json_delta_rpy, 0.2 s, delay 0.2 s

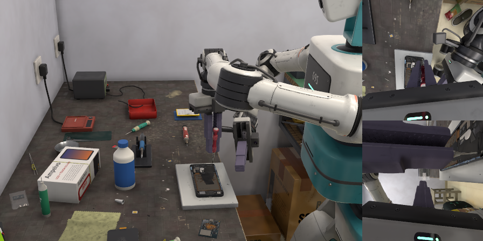R 311 -3 86, 15 99 -6, -16 -3 -99, 0. L 380 -120 78, -3 7 -100, -92 -39 0, 11. Base. Camera 432 973 646, 3 -91 -41, -100 -4 1

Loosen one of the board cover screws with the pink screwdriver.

{"left": {"position": {"x": -0.1, "y": 0.0, "z": -3.7}, "grip": 0.00}}
